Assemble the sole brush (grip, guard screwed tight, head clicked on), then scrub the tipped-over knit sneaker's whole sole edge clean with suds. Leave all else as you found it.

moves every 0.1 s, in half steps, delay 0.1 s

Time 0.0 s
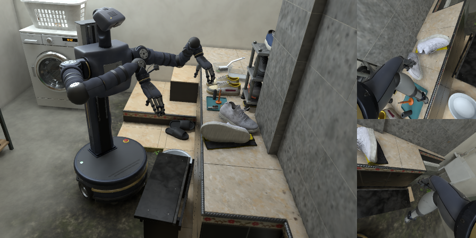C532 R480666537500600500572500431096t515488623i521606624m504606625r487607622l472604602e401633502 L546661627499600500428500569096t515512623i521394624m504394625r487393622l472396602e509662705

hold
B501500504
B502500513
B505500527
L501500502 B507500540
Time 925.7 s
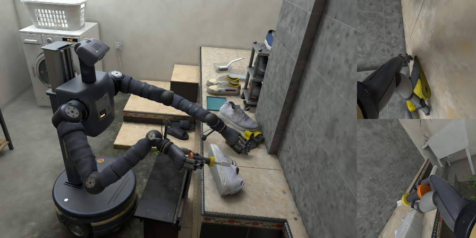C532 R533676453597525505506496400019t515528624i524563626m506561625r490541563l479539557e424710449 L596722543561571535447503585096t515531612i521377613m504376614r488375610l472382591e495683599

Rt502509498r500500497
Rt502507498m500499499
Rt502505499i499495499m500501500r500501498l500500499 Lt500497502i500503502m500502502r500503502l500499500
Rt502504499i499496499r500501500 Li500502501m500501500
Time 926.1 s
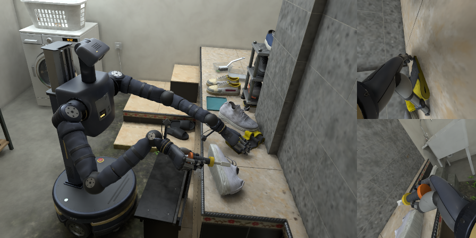C532 R533676453597525505506496400017t515529624i524563626m506560624r490541560l479540555e424710449 L596723543561571535447503585096t515531612i521377613m504376614r488375610l472382591e495683599

Rt502505499r500500501 Lt500493504i500504502m500502501
Ri499495499m500499500l501500501 L500502502t501490505i500505502m500503501r500501501
Rt502506499 Lr500503503l500503503
L498500500i500503502
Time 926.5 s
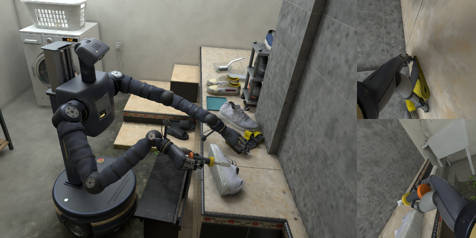C532 R533676453597525505506496400018t515529624i524563626m506561625r490541561l479540555e424710449 L596722543561571535447503585096t513525615i521381614m504379615r488378612l471382591e495683599

L496500499t502495502r500505503l500504504
Rt502504499m500501500 L498498498t502496502i500502501m500501500
Ri499496498 L497498496t502496502i500503502m500502501r500503502l500503502
Rt501503499r500500501l500500501 L496496497t502496502r500502502
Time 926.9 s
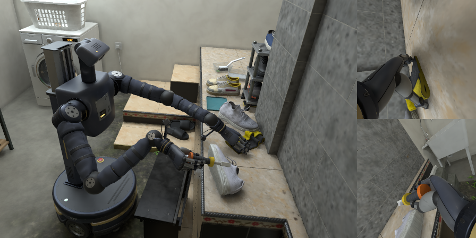C532 R533676453597525505506496400018t515529625i524563626m506561625r490541561l479540555e424710449 L595722543561571536447503585096t514520617i520383616m504381616r488383615l471386595e495683600

Ri500497499r500500502 Lt502496502i500502502m500502502r500502502l500502501
Rt502507499i500495499m500498500 L498496500t501496502i500502502m500502502r500502502l500501501
Rt502512497i499493498m500496499r500500499l500500499 L498496498t501499501i501501501r500502501l500502502
Rt502514496i499491497m500495498r500500497l500500498 L498496498t501496501i500503501m500503502r500503501l500503502
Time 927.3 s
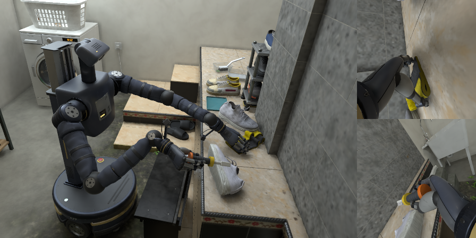C532 R533676453597525505506496400018t515529624i524563626m506561625r490541562l479540556e424710449 L595721543561571536447503585096t514516620i520386619m504383618r488385618l471388597e495683600

Rt502512497i499492498m500497499 L498496498t501496502i500504502m500503502r500503501l500503502
Rt502509498i499493498m500499499r500500497l500501498 Lt500496502m500503502
Rt502508499i498494499r500501497l500501498 L498498500t500497501m500502501r500502501l500501501
Rt503506499 Lt500496501i500503502m500503502r499503502l500502502
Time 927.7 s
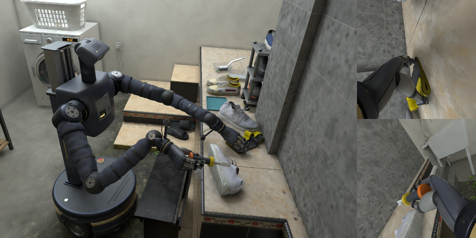C532 R533676453597525505506496400017t515530624i524563626m507560624r490541559l478541553e424710449 L594721542561571535447503585096t515513622i521390620m504386620r488389619l472392599e495683601

Rt503505499i499495499m499500500r499501500 L498500500t500496501m500503502l500503502
Rt502504499m500501501r499500502l501499501 Lt500497501i500503502r500503502
Rt501504499i500496499r500499503l501499502 Lt500497501i500503501m500503501r500503501l500503502
Rt501503499r500499503l501499503 Lt501496501i500503501m500503501r500503501
